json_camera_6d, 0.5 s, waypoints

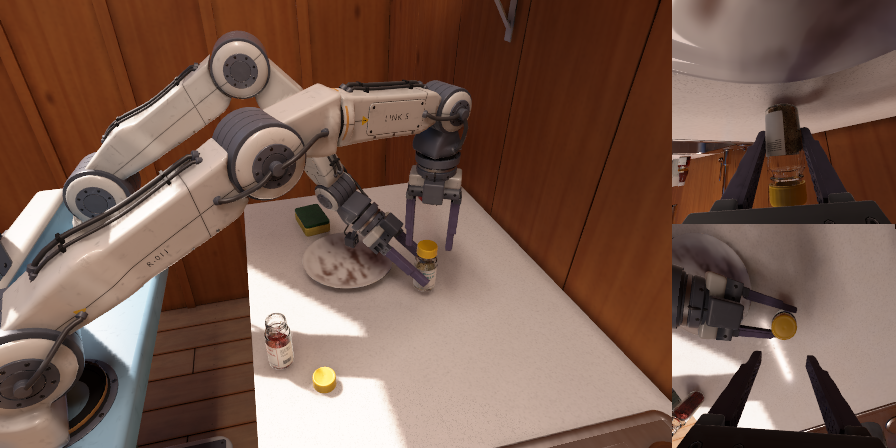R 167 30 769, 4 83 55, 96 11 -24, 58. L 180 95 854, 74 67 -2, 47 -50 73, 42. Camera 604, -4 -83 -55
{"right": {"position": [0.167, 0.030, 0.769], "rotation": [0.263, -0.542, 0.798, 0.964, 0.115, -0.239], "gripper": 0.058}, "left": {"position": [0.180, 0.095, 0.854], "rotation": [-0.476, 0.547, 0.688, 0.469, -0.504, 0.725], "gripper": 0.042}}

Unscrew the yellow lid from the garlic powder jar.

{"right": {"position": [0.168, 0.033, 0.772], "rotation": [0.262, -0.543, 0.798, 0.964, 0.114, -0.240], "gripper": 0.058}, "left": {"position": [0.173, 0.114, 0.827], "rotation": [-0.474, 0.550, 0.687, 0.470, -0.502, 0.726], "gripper": 0.025}}
